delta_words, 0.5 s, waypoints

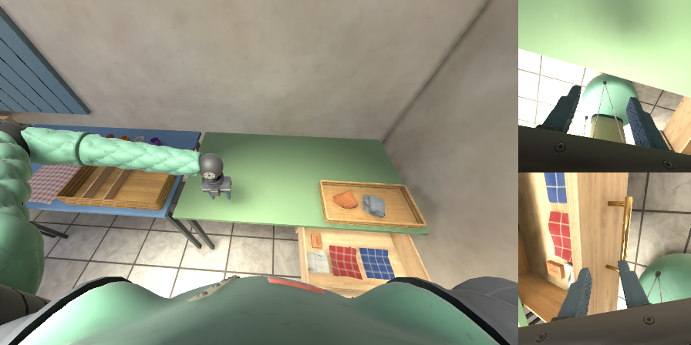R 469 876 -26, 3 84 55, 19 53 -82, 34. L -166 664 382, 0 100 0, 100 0 -1, 58. Base. Head 0 52. Camera 1666, 0 79 61, 100 0 0

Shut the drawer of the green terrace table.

R right 7 down 64 near 8 tipaway 12 cw 11 tipleft 8 L right 0 B500500500 E501500
